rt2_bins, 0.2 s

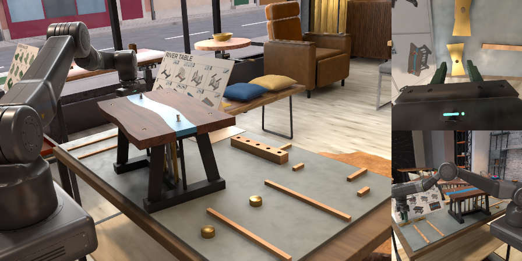R 618 513 54, 0 0 -100, -99 -15 0, 46. Base. Camera -71 -845 532, 55 76 -35, 79 -61 -8

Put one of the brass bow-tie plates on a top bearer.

0 128 128 126 128 128 129 148 128 128 128
